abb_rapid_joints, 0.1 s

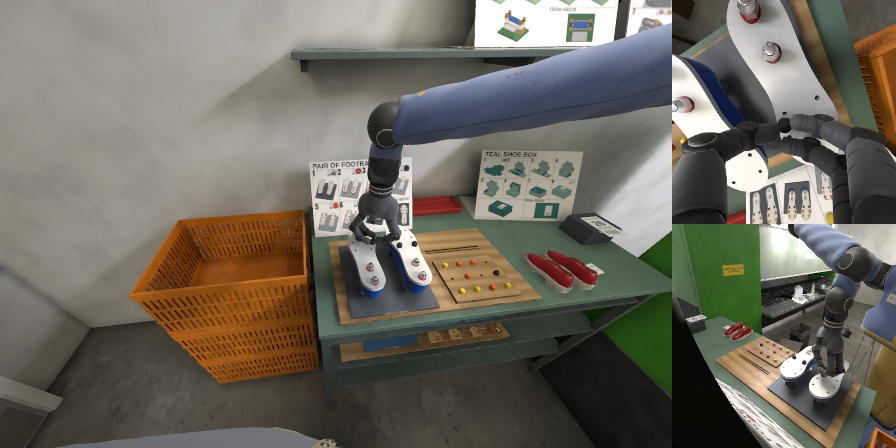R joints 114 10 -109 108 -69 18 99, 654 109 149, 0 0 -100, 4 100 0, 5, tips 0 -16 159, 15 16 161, -15 6 158. Torso joints 663. Base. Camera 136 29 639, 72 29 -64, 37 -93 0
MoveAbsJ [114.3,10.0,-108.9,107.8,-69.0,18.2,99.3], vmax, fine, tool0;
g_MoveTo 5.1;
Set_thumb [0.0,-16.4,159.0];
Set_index [15.2,16.0,160.9];
Set_middle [-15.2,6.4,158.2];
Set_torso [662.8];
Set_base [0.0,0.0,0.0];

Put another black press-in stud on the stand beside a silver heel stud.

MoveAbsJ [113.8,10.0,-109.0,108.5,-68.8,17.5,99.9], vmax, fine, tool0;
g_MoveTo 0.0;
Set_thumb [0.0,-12.3,156.4];
Set_index [15.2,8.5,157.4];
Set_middle [-15.2,7.0,157.9];
